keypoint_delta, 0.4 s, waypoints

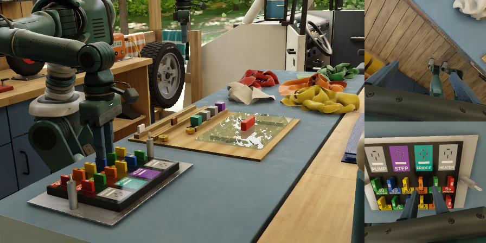R -185 340 935, 0 100 0, -29 0 -96, 29. L 4 201 1916, 0 100 0, -3 0 -100, 110. Base. Camera 435, -1 29 96, 100 3 0

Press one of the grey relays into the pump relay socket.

R559487610485500512516501490 L500500500 B500500500
